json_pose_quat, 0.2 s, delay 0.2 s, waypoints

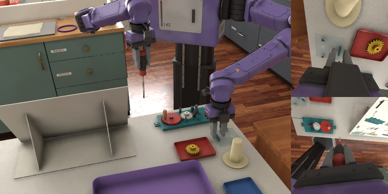R 458 -29 269, 0 -1 -100, 80 -60 1, 30. L 467 269 32, -1 0 -100, 61 -79 -1, 25. Base. Camera 1338 429 730, -76 -39 -52, -43 90 -6
{"right": {"position": [0.458, -0.029, 0.269], "rotation": [0.004, 0.894, 0.449, 0.000], "gripper": 0.030}, "left": {"position": [0.467, 0.269, 0.032], "rotation": [0.002, -0.946, -0.325, 0.002], "gripper": 0.025}, "base": [0.000, 0.000, 0.000]}

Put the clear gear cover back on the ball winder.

{"right": {"position": [0.457, -0.029, 0.269], "gripper": 0.020}, "left": {"position": [0.467, 0.268, 0.017], "rotation": [0.002, -0.946, -0.325, -0.001]}}
